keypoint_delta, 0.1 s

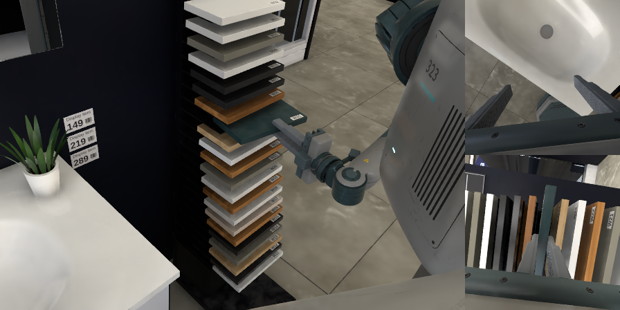R 179 569 876, -55 1 84, 0 100 -1, 18. L -306 383 264, 0 100 0, -3 0 100, 128. Camera 1343, 6 61 79, 99 -10 0

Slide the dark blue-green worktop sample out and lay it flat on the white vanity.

R536500465500515500500480500 L500500499501500501501500501
